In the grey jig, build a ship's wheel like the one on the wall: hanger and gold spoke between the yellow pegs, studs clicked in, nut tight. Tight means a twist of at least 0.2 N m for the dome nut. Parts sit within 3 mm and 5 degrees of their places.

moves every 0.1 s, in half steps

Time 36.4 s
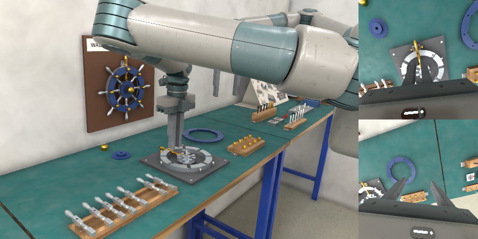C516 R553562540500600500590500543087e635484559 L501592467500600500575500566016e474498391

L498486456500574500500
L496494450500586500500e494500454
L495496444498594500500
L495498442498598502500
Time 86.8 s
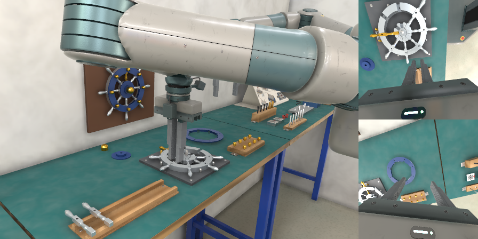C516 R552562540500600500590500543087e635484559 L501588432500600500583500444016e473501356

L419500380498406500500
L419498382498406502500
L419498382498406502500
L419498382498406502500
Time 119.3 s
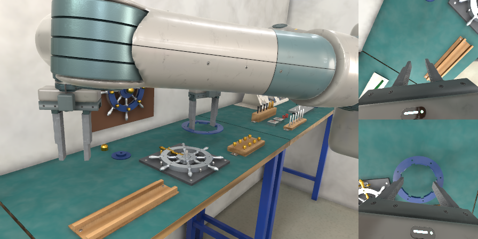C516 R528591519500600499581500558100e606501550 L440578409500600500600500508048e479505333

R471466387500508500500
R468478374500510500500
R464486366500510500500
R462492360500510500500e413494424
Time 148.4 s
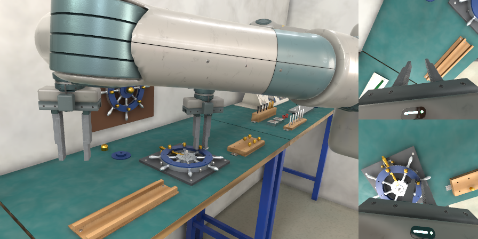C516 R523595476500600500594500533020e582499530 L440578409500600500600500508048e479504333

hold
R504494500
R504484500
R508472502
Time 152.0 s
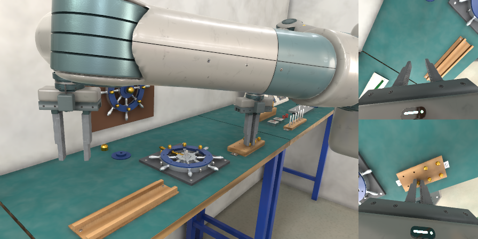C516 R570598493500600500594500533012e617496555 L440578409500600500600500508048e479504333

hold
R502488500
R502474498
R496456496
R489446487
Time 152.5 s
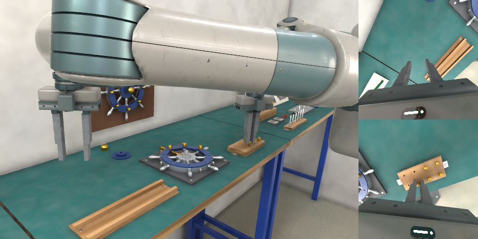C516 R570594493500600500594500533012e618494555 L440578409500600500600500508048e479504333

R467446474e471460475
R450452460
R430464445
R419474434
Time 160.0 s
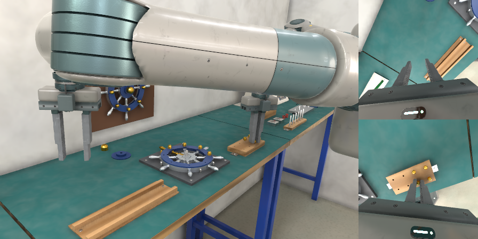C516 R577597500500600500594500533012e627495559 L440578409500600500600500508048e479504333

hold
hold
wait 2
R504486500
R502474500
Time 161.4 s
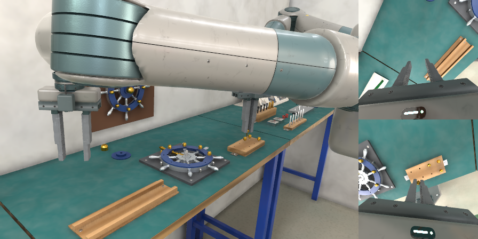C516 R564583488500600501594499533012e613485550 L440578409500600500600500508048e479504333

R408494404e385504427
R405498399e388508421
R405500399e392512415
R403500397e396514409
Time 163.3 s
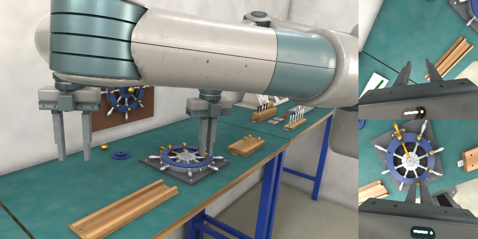C516 R525590449500600500594500533012e571493515 L440578409500600500600500508048e479504333

R504506498500502500500
R504512498
R504518498
R504522500
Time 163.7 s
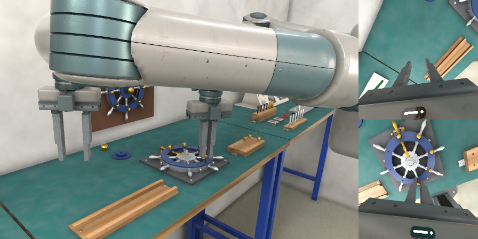C516 R525592449500600500595500532012e571495514 L440578409500600500600500508048e479504333

R504524500
hold
R502508500
hold
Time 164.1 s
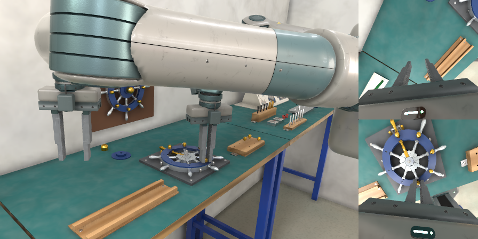C516 R525595449500600500595500532012e571497514 L440578409500600500600500508048e479504333

hold
hold
R504498500500500500510
R502494500500500500508
R502484500
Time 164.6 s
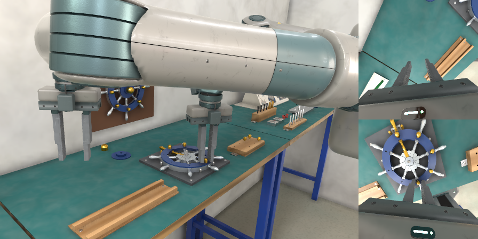C516 R525595449500600500595500532020e570497514 L440578409500600500600500508048e479504333

R504470504
R515458519
R530452537
R549458560e547464556
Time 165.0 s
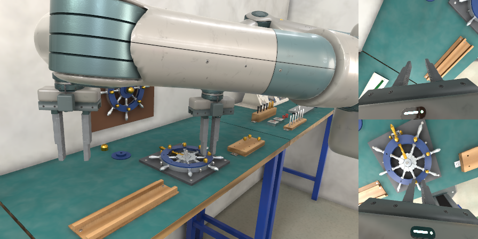C516 R528589453500600500595500532020e573493517 L440578409500600500600500508048e479504333

R562468579e563468575
R574480594e574476586
R581488604e586484594
R587492610e594490594
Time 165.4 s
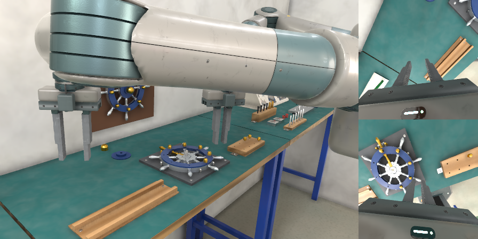C516 R539586467500600500595500532020e584488530 L440578409500600500600500508048e479504333

R591496616e606492597
R593498618e614494593
R593500618e618500588
R593504618e626502584
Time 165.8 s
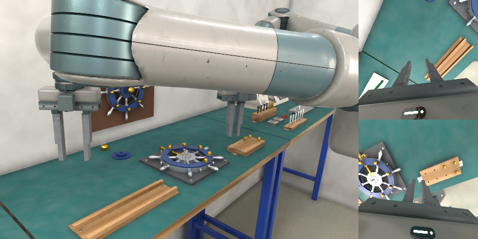C516 R554586486500600500595500532020e603487545 L440578409500600500600500508048e479504333

R593508616e629508576
R587520608500498498500e619522566
R576532596e606528555
R555540569e570532537
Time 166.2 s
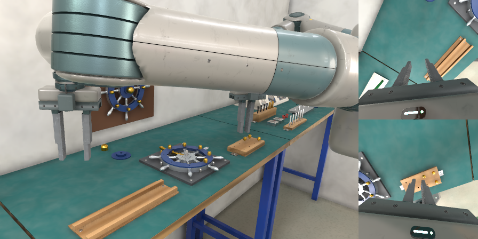C516 R567589503500600500594500533020e623489556 L440578409500600500600500508048e479504333

R534538540e537528522
R517526517e512518509
hold
hold
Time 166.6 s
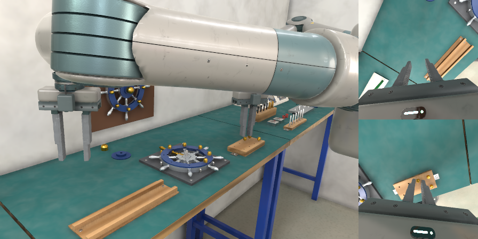C516 R570593507500600500594500533020e628493559 L440579409500600500600500508048e479504333

hold
R502500500
hold
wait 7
R502506500
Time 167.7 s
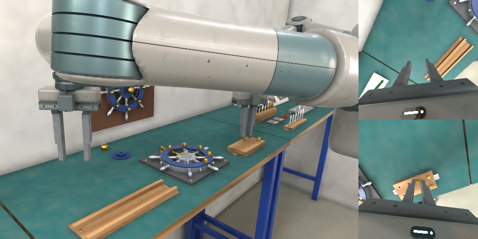C516 R570594507500600500594500533020e628493559 L440578409500600500600500508048e479504333

R502514502500500502500
R502520502
R502520502
R502514500
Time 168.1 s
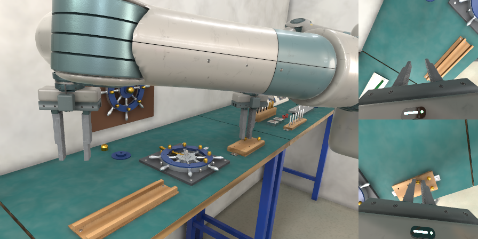C516 R570597507500600500594500533020e628495559 L440578409500600500600500508048e479504333

hold
hold
R502500500500500500480
R502498500
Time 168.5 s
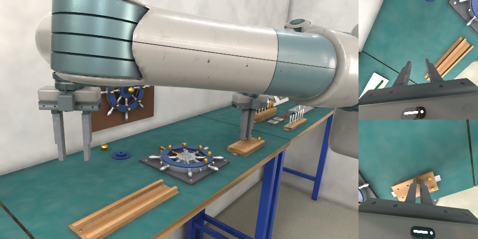C516 R570597507500600500594500533012e627495559 L440578409500600500600500508048e479504333

hold
hold
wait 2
R502486500
R502472498
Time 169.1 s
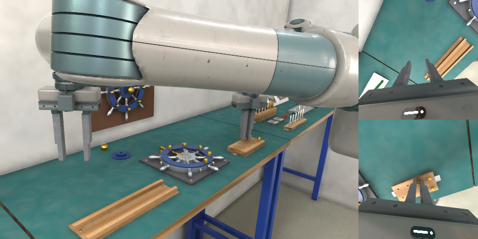C516 R570597507500600500594500533012e627495559 L440578409500600500600500508048e479504333

R498454494
R493442486
R475438471e471458479
R460442452e447460470
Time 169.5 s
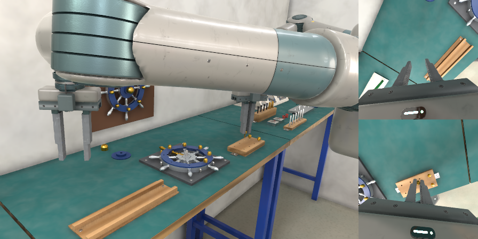C516 R568589505500600500594500533012e627490558 L440578409500600500600500508048e479504333

R445454435e424464458
R434466421
R422478408
R417486400
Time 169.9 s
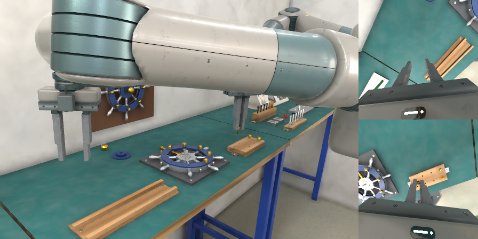C516 R558583494500600500594500533012e613485551 L440578409500600500600500508048e479504333

R413492394e381502422
R409496392e386506419
R409498392e390506411
R407498392
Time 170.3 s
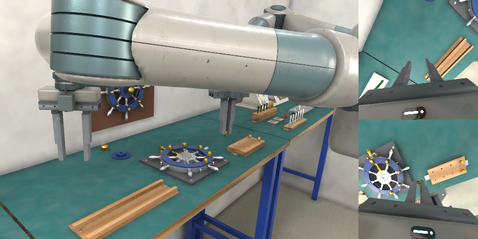C516 R543582477501600500594499533012e594485538 L440578409500600500600500508048e479504333

R407498392
R409498390500502502500
R409502390
R411508392e417526392
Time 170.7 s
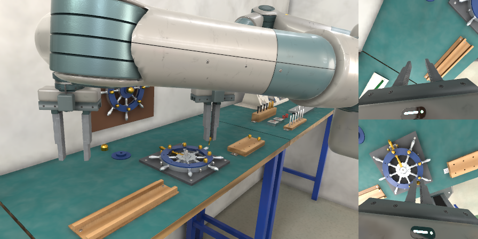C516 R527582460501600500595499533012e578488522 L440578409500600500600500508048e479504333

R417520400e425534396
R426530412e436538405
R449536440
R472536465
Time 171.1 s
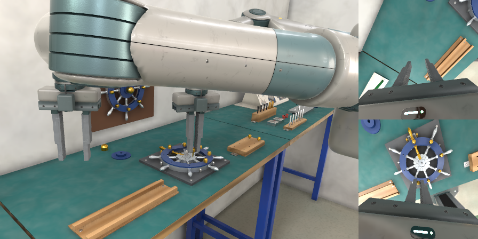C516 R514587445501600500595499532012e567493506 L440578409500600500600500508048e479504333

R489524487
R498512496
hold
hold
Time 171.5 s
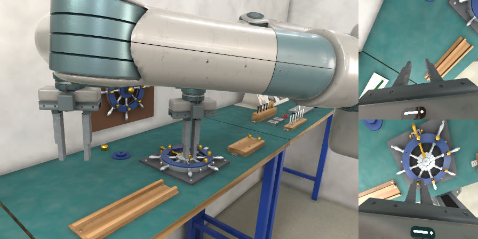C516 R512590443500600500595500532012e565495504 L440578409500600500600500507048e479504333

hold
R502498500
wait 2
R504502498
R504508498
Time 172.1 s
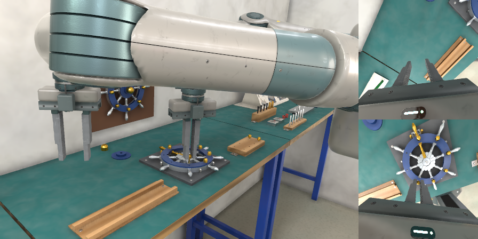C516 R512590443500600500595500532012e565495504 L440578409500600500600500508048e479504333

R504514498
R502518500
R502522500
R502522500
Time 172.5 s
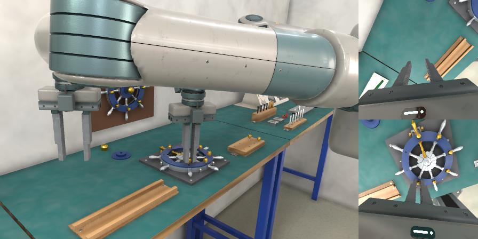C516 R513593443500600500595500532012e565497504 L440578409500600500600500508048e479504333

R502516500
hold
hold
hold
hold
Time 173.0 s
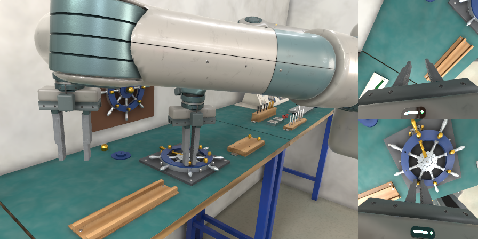C516 R512595443500600500595500532012e565499504 L440578409500600500600500508048e479504333

R504498500500500500510
R504494500500500500508
R504484500
R506470502
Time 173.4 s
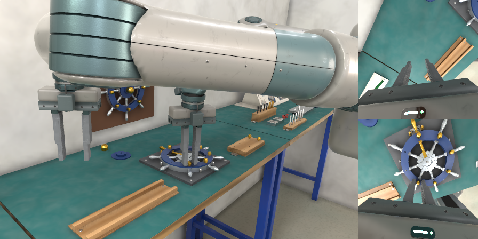C516 R513595443500600500595500532020e565498504 L440578409500600500600500508048e479504333

R517458515
R535450530
R556456551
R573466567
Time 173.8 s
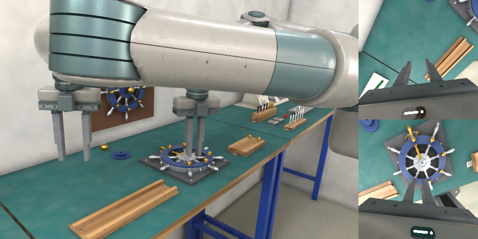C516 R517588446500600500595500532020e568493509 L440578409500600500600500508048e479504333

R588478580e562468589
R598486589e572472595
R606492595e580476598
R610496599e588480598
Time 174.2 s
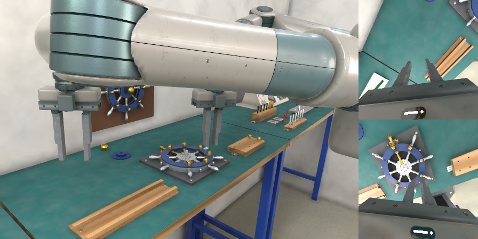C516 R531585460499600500595501532020e580488524 L440578409500600500600500508048e479504333

R611496601e596484599
R613498601e602488595
R613498601e610492593
R613500601e616494587
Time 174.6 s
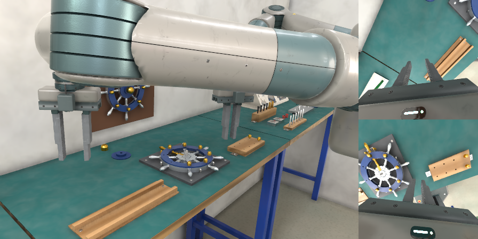C516 R549585476499600500595501532020e596485540 L440578409500600500600500508048e479504333

R613500601e624498584
R611500601e631502578
R611504601e639504575
R610510599e641512567
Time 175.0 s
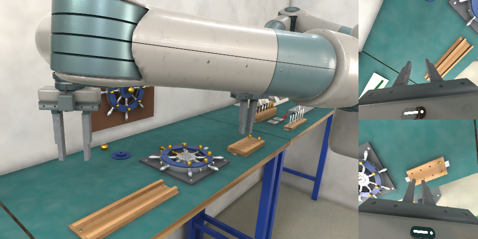C516 R567585493499600500595501532020e618485553 L440578409500600500600500508048e479504333

R604524593e633526558
R592536580e618530548
R565542557
R539540532500498500500
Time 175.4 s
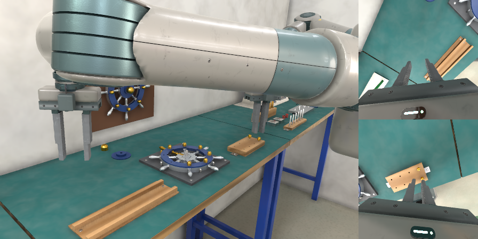C516 R582590506500600500595501532020e638489561 L440578409500600500600500508048e479504333

R517528515
hold
hold
hold
